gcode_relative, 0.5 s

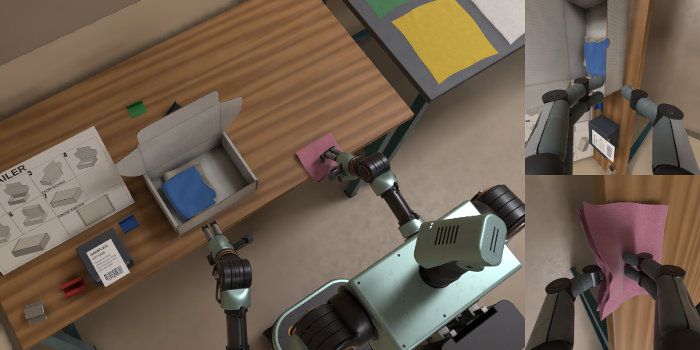R 492 -183 805, 53 11 -84, 85 0 53, 17, tips 0 -12 142, 12 21 146, -12 24 146. L 449 271 977, 64 -15 -76, -76 1 -65, 22, tips 0 21 145, 12 -19 147, -12 -19 146. Base. Camera 73 474 2476, 28 -25 -93, -55 -83 6

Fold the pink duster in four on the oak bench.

T1 G91 G1 X-2.1 Y0.2 Z3.0 A-0.3 B-3.2 C-0.1 S3.8
T1 M100 (thumb) 0.0 -7.2 5.3
T1 M100 (index) 0.0 4.1 2.8
T1 M100 (middle) 0.0 5.8 2.9
T2 G91 G1 X-0.4 Y0.1 Z0.2 A0.0 B0.0 C0.0 S22.8
